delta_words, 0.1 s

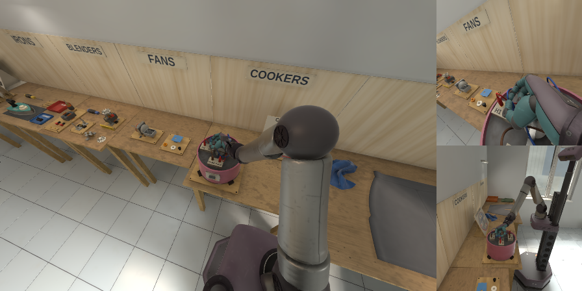R -45 601 493, -79 59 16, 16 -6 99, 0, tips 20 38 104, 19 51 107, 7 45 63, -11 42 56, -22 42 51. Base. Camera 795, 0 78 62, 100 0 0

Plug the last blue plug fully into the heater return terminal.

R right 1 down 9 near 2 tipnear 1t500513494i503489493m500500500r500500500l501499501 B500500500
